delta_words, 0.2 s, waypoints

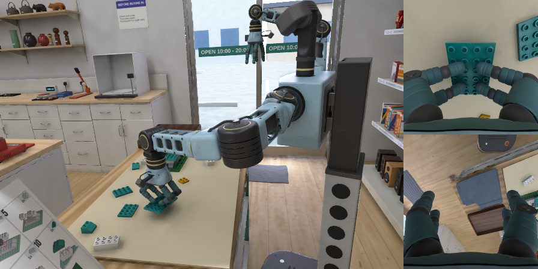R 264 92 1425, 0 100 0, -53 0 -85, 112, tips 19 -66 131, 19 66 131, -19 66 131, -19 -66 131. L -158 479 769, 0 100 0, -87 0 49, 14, tips 19 15 109, 19 -15 109, -19 -15 109, -19 15 109. Base. Camera 518, -2 31 95, 100 6 0

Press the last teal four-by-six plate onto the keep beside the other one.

R right 0 tipaway 0 L up 14 away 76 cw 14 close 14t500494496i500509494m500509494r500491494 B500500500
